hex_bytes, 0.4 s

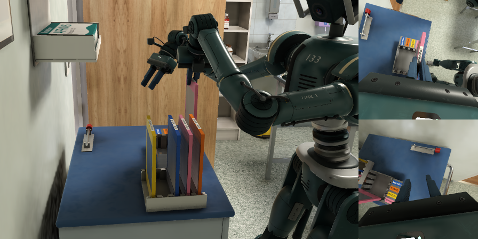R -102 377 1384, -50 76 -41, -62 1 78, 40. L 50 301 1169, -8 86 50, 99 0 16, 8. Base. Camera 1510, 1 35 94, 100 -3 0

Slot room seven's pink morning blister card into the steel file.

800800800800800800A3C76F80E8EF7FC81B81EF29800800800
